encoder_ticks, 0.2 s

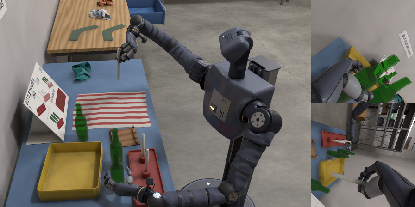R joints 109 96 -69 108 130 -70 -93, 438 -400 440, 84 4 -55, -5 100 -1, 9, tips 15 33 124, 24 58 125, 6 56 125, -10 43 56, -22 42 51. L joints 30 11 -25 71 107 -40 6, 627 -18 109, -10 -99 0, -99 10 0, 76, tips 15 -2 124, 21 -93 125, 4 -92 125, -12 -93 122, -28 -97 106. Torso joints 664. Base. Camera 950 889 1163, -40 -71 -58, -88 47 2
3288,3145,1261,3274,3527,1250,985,9,15,33,124,24,58,125,6,56,125,-10,43,56,-22,42,51,2388,2178,1760,2851,3263,1594,2122,76,15,-2,124,21,-93,125,4,-92,125,-12,-93,122,-28,-97,106,664,0,0,2048

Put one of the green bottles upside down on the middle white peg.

3288,3145,1261,3275,3527,1250,986,0,16,42,121,23,53,123,6,52,123,-10,43,56,-22,41,51,2388,2179,1760,2851,3263,1594,2122,67,15,-7,124,21,-88,125,4,-87,125,-12,-88,122,-27,-82,110,664,0,0,2048
